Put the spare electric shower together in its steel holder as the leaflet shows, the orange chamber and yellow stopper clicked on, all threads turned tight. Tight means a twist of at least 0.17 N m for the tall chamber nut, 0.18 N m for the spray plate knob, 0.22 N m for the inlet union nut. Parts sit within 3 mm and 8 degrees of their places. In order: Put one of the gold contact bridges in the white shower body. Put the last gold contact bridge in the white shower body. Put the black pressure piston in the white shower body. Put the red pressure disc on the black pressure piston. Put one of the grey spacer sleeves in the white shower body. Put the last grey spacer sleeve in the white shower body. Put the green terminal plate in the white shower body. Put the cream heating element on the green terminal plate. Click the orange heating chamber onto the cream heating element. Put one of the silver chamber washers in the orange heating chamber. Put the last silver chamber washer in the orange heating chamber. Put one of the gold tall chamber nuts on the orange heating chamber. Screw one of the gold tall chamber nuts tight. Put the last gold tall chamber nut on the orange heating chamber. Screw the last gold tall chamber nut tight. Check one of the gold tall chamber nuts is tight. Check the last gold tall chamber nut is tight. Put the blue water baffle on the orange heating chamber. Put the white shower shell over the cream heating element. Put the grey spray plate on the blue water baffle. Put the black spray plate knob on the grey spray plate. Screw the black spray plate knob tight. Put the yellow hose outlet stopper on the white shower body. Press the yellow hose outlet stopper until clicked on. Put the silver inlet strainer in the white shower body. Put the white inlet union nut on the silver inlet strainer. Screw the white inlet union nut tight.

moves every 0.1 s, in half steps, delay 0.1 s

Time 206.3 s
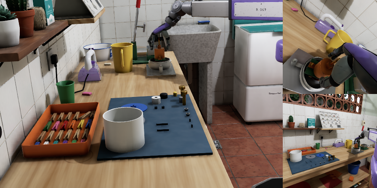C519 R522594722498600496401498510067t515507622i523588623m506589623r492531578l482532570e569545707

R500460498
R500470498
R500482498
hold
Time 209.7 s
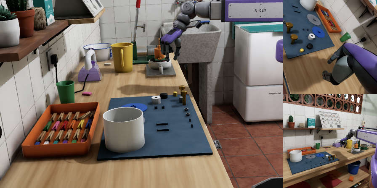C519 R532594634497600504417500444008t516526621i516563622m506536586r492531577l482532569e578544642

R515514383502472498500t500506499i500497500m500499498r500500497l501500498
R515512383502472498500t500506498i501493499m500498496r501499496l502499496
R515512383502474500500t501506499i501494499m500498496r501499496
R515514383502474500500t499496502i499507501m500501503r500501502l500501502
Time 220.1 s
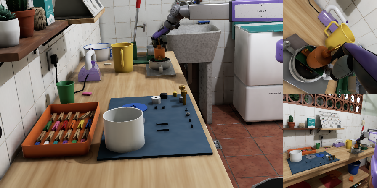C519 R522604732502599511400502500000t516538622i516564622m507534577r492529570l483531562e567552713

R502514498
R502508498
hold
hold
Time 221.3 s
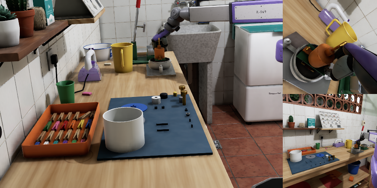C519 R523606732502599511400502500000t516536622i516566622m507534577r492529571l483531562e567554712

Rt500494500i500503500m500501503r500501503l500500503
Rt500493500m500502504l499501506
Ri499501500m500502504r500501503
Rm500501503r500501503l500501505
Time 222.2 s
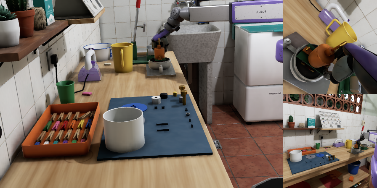C519 R522605732502599511400502500008t515529621i515569622m507536585r491532578l482532569e567552712

R496426496500498500500t500502500i500499500m499500500r500499499l501500500
R499402488t500505499i500497500m500499496r500499496l501499497
R499392474500494500500t500499501i500499500m500501500r500500499l501500500
R499396452500490500500m500501501l500500502
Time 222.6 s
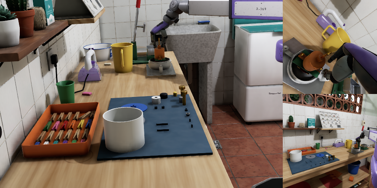C519 R521591730502599511400502499005t515531621i515568623m506536585r491531577l482532568e566538711

R498412427502486500500l500501502
R498436405502482500500t500498500m500500501
R498464391502480500500
R496490385500478500500
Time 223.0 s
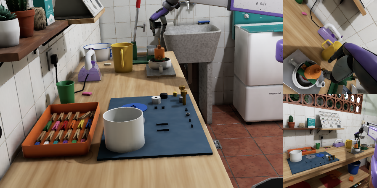C519 R521576718501599512400502490010t515528622i515568623m506537586r491532578l482532570e566528702

R497508383500478500500
R497518381500476500500
R497524381502476500500
R499526383502476502500
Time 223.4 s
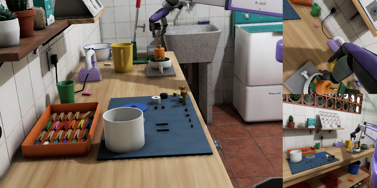C519 R520577693499599514404502473010t515527622i515568623m506536587r491532578l482533570e566529680

R500526385500478502500
R503524384500478500500
R503524384500478500500
R507526382502478500500
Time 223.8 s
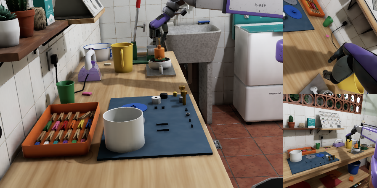C519 R519582670496599515409502459010t515527622i515568623m506536587r491532578l482533570e567534663

R509526384500478500500
R511524384500478500500
R512524387500478502500
R516524387500478502500
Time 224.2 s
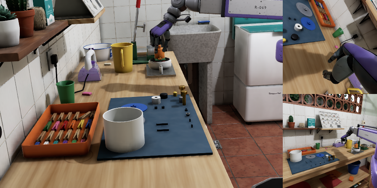C519 R520587647494599515416503446010t515527622i515568623m506536587r491532578l482533570e568538646

R519524385500478500500
R519522385502478500500
R521524386502478500500
R522524388500478500500
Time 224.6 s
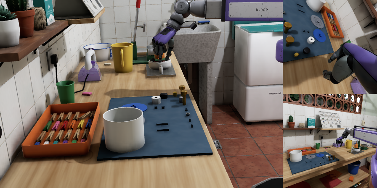C519 R523591627491598516424503435010t515527622i515568623m506536587r491532578l482533570e570541634

R524522388500478500500
R526522388500480502500
R528522388500480502500
R530522389500480500500
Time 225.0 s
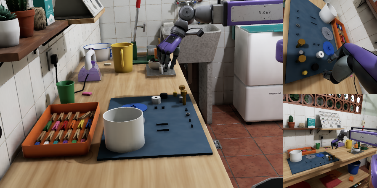C519 R528597602488598516435504424010t515527622i515568623m506536587r491532578l482533570e574546614

R530522387500478500500
R530526389500478500500
R530526391500480500500
R528530390500480500500
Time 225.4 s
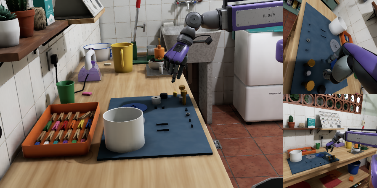C519 R533602580485598515447505416010t515527622i515568623m506536587r491532578l482533570e577550598

R528536392500480500500
R525546402500482500500
R523556416500484500500
R517556439498488500500
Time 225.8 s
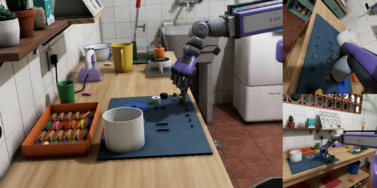C519 R538610559484598514458506410010t515527622i515568623m506536587r491532578l482533570e579556583

R510548465
R503532488498498500500
R500514498
hold
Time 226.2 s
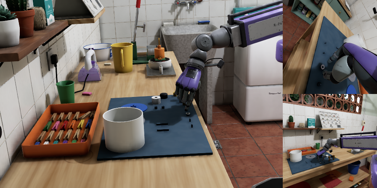C519 R539618552483598513462506408010t515527622i515568623m506536587r491532578l482533570e579562580

hold
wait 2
R502500504
hold
R502500504
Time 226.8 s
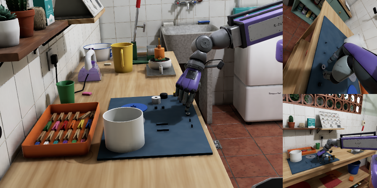C519 R540619553483598513462505408010t515527622i515568623m506536587r491532578l482533570e579563580

hold
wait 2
R500504500
R500510502
R500514502
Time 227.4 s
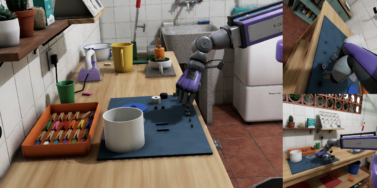C519 R540620553483598513462505408010t515527622i515568623m506536587r491532578l482533570e579563580

R500514502
R500514500
R500514500
R500514502
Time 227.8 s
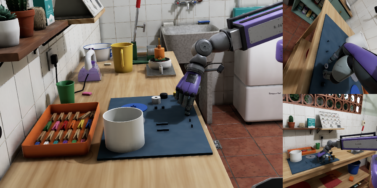C519 R539623553483598513462505408010t515527622i515568623m506536587r491532578l482533570e579566580

R500512502
hold
hold
Rt500502500i500497500
Rt500506500i501494499
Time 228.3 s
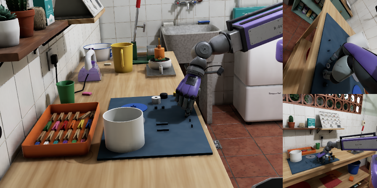C519 R539624553483598513461505408010t515527622i515568623m506536587r491532578l482533570e579567580

hold
Rt500505500
Rt500505500i500501500
hold
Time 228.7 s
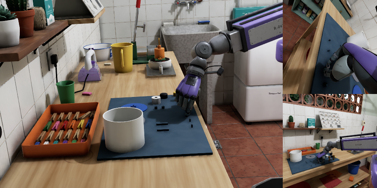C519 R539624553483598513462505408001t515534622i516563622m506536587r491532578l482533570e579567580

Rt500504500
Rt500505500i499502501
Rt500505500i499503501
Rt500506499i499505500
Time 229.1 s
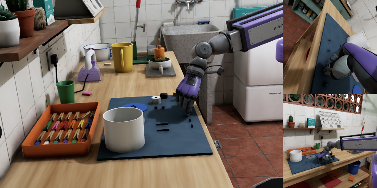C519 R539624553483598513462505408000t515537623i515566623m506536587r491532578l482533570e579567580

Rt500504498i500499500l501500500
Rt501506497i501495499m500498496r500499496l501499498
Rl501499496
Rt501507498i501496499m500498496r500499496l501499496
Rm500498496r500499496l501499496
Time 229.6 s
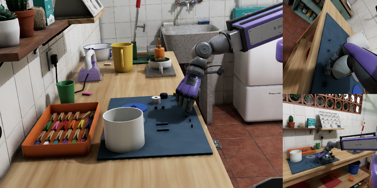C519 R539624553483598513462505408000t515538622i516565622m506535583r491531575l482531566e579567580

Ri500497500m500498496r500499496
Rm500499496r500499496l501500498
hold
Rm500499497r500500497
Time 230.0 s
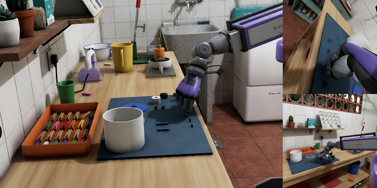C519 R539624553483598513462505408000t515538622i515565623m506534580r492530571l483531563e579567580

Rm500499497
R500490500l501500500
R500472502
R496450518500502502500
R489436543500508502500
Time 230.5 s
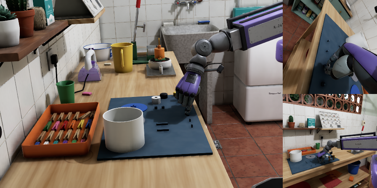C519 R539619554483598513461505408000t515539622i515565623m506533577r492530570l483531562e579563581

R480436572502514500500
R474448594502518500500
R470464607504522500500
R468474613504524502500
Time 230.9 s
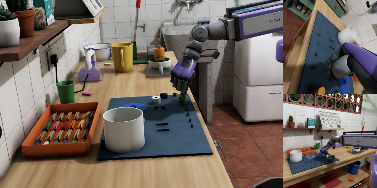C519 R535609570484597516451506413000t515539622i515565623m506533577r492530570l483531562e578555593

R467482615504524502500
R467486615504522502500
R467490617504522502500
R469492617504524502500
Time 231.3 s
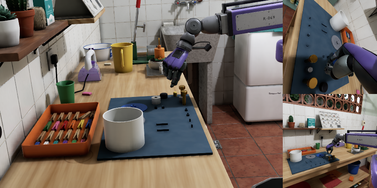C519 R529606590485597519440506420000t515539622i515565623m506533577r492530570l483531562e576553604

R471492620504524502500
R473490618504524502500
R473490618504524502500
R477490618504526502500
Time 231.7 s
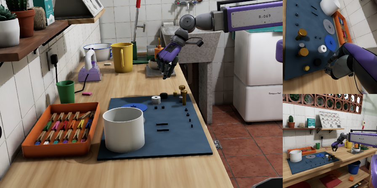C519 R524604613487597522428506431000t515539622i515565623m506533577r492530570l483531562e573551619

R479490618504526502500
R483490619506524503500
R487490621506524501500
R489490620504526500500
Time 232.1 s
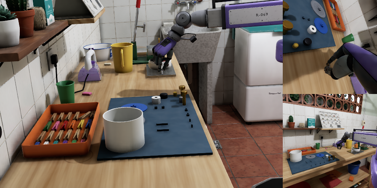C519 R521602637490596526417507444000t515539622i515565623m506533577r492530570l483531562e571550634

R493490620504526502500
R495490618504526502500
R499488621506526503500
R501488621506526503500
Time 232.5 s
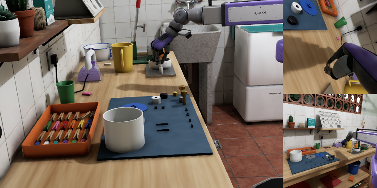C519 R520600663494595529408506461000t515539622i515565623m506533577r492530570l483531562e570548653

R503490621506526503500
R505490619504524502500
R505492619504524502500
R507494621504526502500
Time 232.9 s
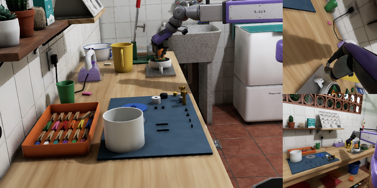C519 R521598687498595532403505477000t515539622i515565623m506533577r492530570l483531562e570547668

R505500617504526500500
R504508607504524500500
R505516585504518500500
R504522557504512502500
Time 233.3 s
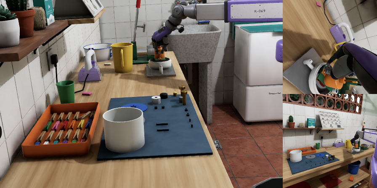C519 R522599706502594533400505492000t515539622i515565623m506533577r492530570l483531562e569547680

R503520528
R501512510502504500500
hold
hold
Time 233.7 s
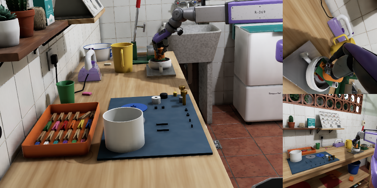C519 R523602712503594534400505496000t515539622i515565623m506533577r492530570l483531562e569551685

hold
R500498498
hold
R498498496
Rt500506498
hold
